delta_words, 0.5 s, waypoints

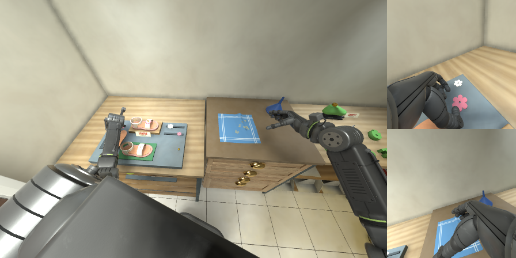R 312 385 360, -75 55 37, 46 5 88, 81, tips 13 -10 103, 18 89 104, 3 90 105, -11 90 102, -24 88 86. L -462 613 523, 5 90 44, 99 0 -12, 21, tips 13 -16 91, 14 -63 91, 5 -37 63, -9 -34 56, -18 -33 50. Base. Camera 666, 0 78 63, 100 0 0

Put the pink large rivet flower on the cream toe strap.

R right 0 L right 2 down 17 away 13 tipaway 0t500500500i499500500m500500500r500500500l500500500 B500500500
